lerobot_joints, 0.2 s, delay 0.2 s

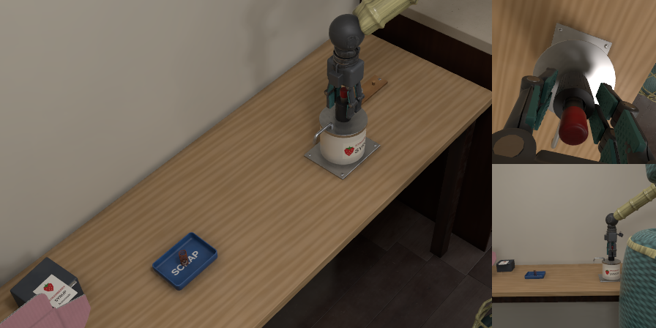R joints 147 20 27 105 143 57 144, 713 -153 182, 0 1 -100, -95 31 0, 52. Torso joints 504. Base. Camera 271 1220 1502, 33 -60 -73, -91 -41 -7
{"j1.pos": 147.4, "j2.pos": 20.3, "j3.pos": 26.8, "j4.pos": 105.2, "j5.pos": 143.5, "j6.pos": 56.8, "j7.pos": 144.2, "grip.pos": 47, "t1.pos": 503.8, "forward.pos": 0.0, "left.pos": 0.0, "turn_left.pos": 0.0}

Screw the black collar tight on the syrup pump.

{"j1.pos": 142.6, "j2.pos": 27.1, "j3.pos": 35.7, "j4.pos": 105.1, "j5.pos": 132.8, "j6.pos": 62.8, "j7.pos": 107.7, "grip.pos": 47, "t1.pos": 503.8, "forward.pos": 0.0, "left.pos": 0.0, "turn_left.pos": 0.0}
